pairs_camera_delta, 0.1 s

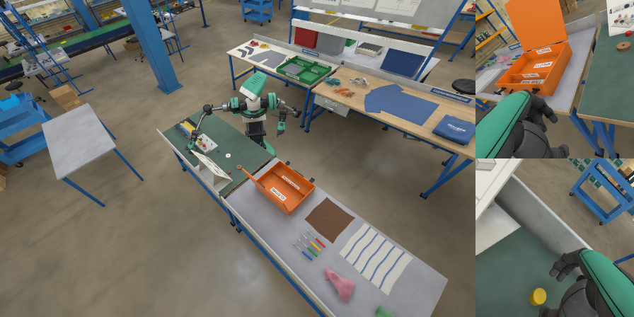R -479 -75 2184, 12 62 77, -64 64 -42, 47, tips 15 16 124, 23 78 125, 6 78 125, -10 41 66, -21 39 60. L 410 -249 2038, -7 67 73, 14 -72 68, 23, tips 15 -21 124, 15 -73 125, 6 -43 74, -10 -40 66, -21 -39 60. Base. Camera 1656, -12 -62 -78

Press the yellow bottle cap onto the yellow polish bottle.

R: position x=+1 y=+3 z=+4 grip=+1 thumb thumb_x=+0 thumb_y=+0 thumb_z=+0 middle middle_x=+0 middle_y=+0 middle_z=+0 little little_x=+1 little_y=+0 little_z=+0 | L: position x=+0 y=+0 z=+0 grip=-1 thumb thumb_x=+0 thumb_y=+0 thumb_z=+0 index index_x=+0 index_y=+0 index_z=+0 middle middle_x=+0 middle_y=+0 middle_z=+0 ring ring_x=+0 ring_y=+0 ring_z=-1 little little_x=+0 little_y=+0 little_z=-1 | base forward=+0 left=+0 turn_left=+0.0
